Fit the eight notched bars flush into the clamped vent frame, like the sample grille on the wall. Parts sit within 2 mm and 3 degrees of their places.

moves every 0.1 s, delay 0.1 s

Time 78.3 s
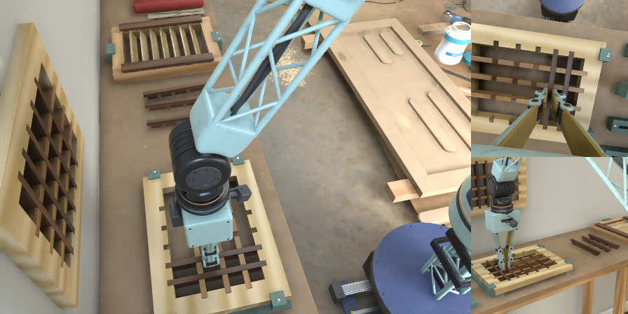C550 R482693343500600500520500402011e550513356

R500500500
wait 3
R500500500500500500510
R500500500500500500509
hold
hold
R500498500
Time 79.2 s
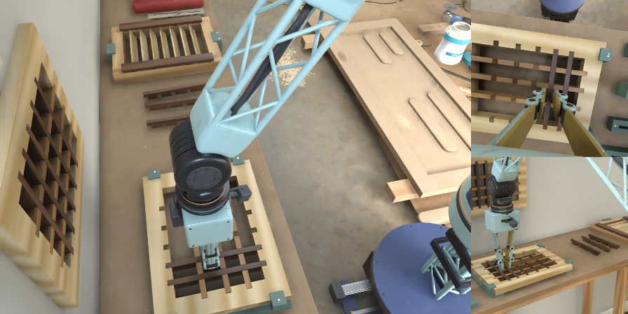C550 R482693343500600500520500402020e550512356

R500494500
R500486502500501500500
R499475506500504500500
R497471513500511500500
R495480525500520500500
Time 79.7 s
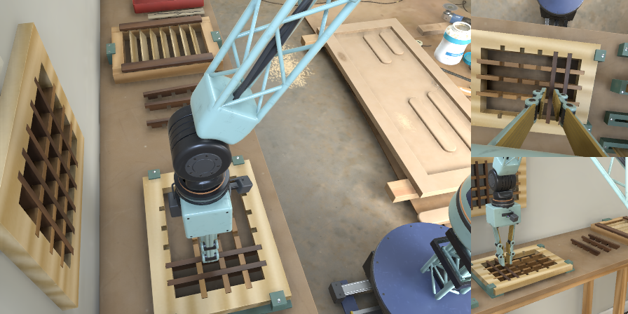C550 R481685345499600500515500401020e553508358

R493492535500528499500
R492499542499534499500
R492500545500536500500
R492500546501536500500
R491500545501536500500
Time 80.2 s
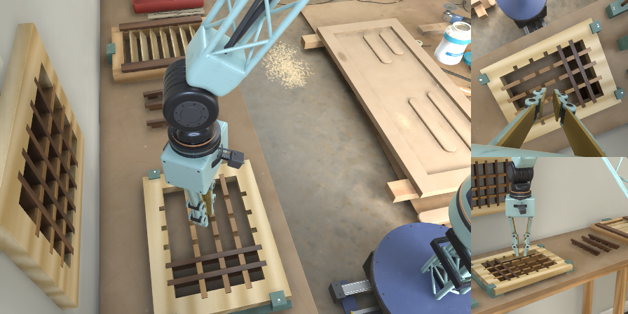C550 R478681366500600499458500409020e553505370

R491500546501536500500
R491500546501536500500
R492500545501536500500
R492501545501536500500
R491501545501536500500
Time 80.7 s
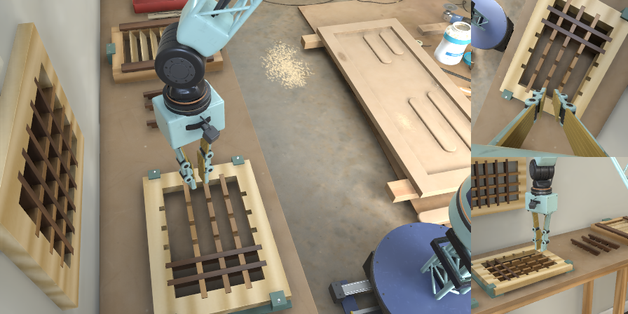C550 R473681390501600499410500457020e551507386

R491500546501536501500
R492500545502536501500
R492499545502536500500
R491500545501536500500
R491501546501536501500
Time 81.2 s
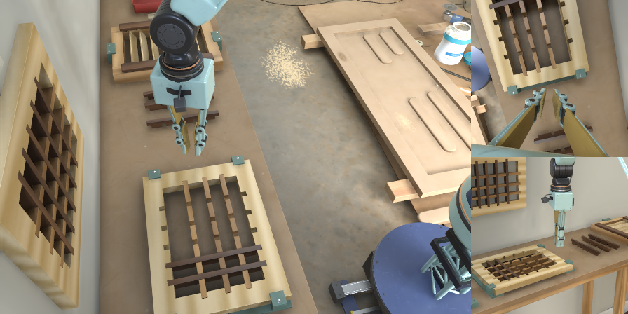C550 R469681415501600499403501525020e550511401

R492501545501536500500
R491500545501536500500
R491500545502536501500
R492501544502536501500
R492502542501534500500
